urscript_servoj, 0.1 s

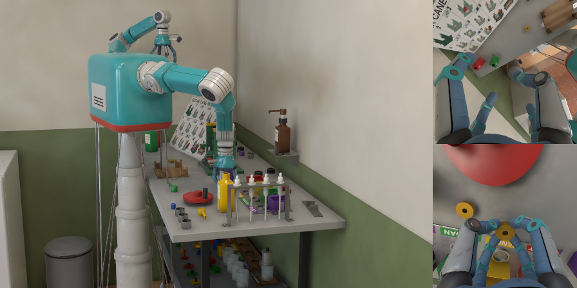R joints 34 90 -83 128 56 -51 14, 230 -421 40, -1 0 -100, 72 70 -1, 22, tips 0 -17 122, 18 0 123, 0 19 122, -18 0 122. L joints 80 89 -37 119 -57 115 -31, 309 348 478, -1 0 -100, -1 -100 0, 38, tips 0 25 123, 63 0 123, 0 -27 123, -63 0 123. Torso joints 590. Base. Camera -792 -2230 646, 47 86 -21, 88 -48 0
servoj([0.5955, 1.5756, -1.4470, 2.2307, 0.9792, -0.8827, 0.2488]) # right
rq_move(210) # right
set_thumb([0.000, -0.017, 0.122]) # right
set_index([0.018, 0.000, 0.123]) # right
set_middle([0.000, 0.019, 0.122]) # right
set_ring([-0.018, 0.000, 0.122]) # right
servoj([1.4013, 1.5522, -0.6536, 2.0716, -0.9982, 2.0006, -0.5490]) # left
rq_move(178) # left
set_thumb([0.000, 0.025, 0.123]) # left
set_index([0.063, 0.000, 0.123]) # left
set_middle([0.000, -0.027, 0.123]) # left
set_ring([-0.063, 0.000, 0.123]) # left
set_torso([0.590])
set_base([0.000, 0.000, 0.0000])

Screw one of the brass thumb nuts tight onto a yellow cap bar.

servoj([0.5998, 1.5814, -1.4449, 2.2348, 0.9892, -0.8849, 0.2436]) # right
rq_move(240) # right
set_thumb([0.000, -0.003, 0.115]) # right
set_index([-0.003, 0.000, 0.111]) # right
set_middle([0.000, -0.002, 0.111]) # right
set_ring([0.003, 0.000, 0.111]) # right
rq_move(179) # left
set_base([0.000, 0.000, 0.0006])
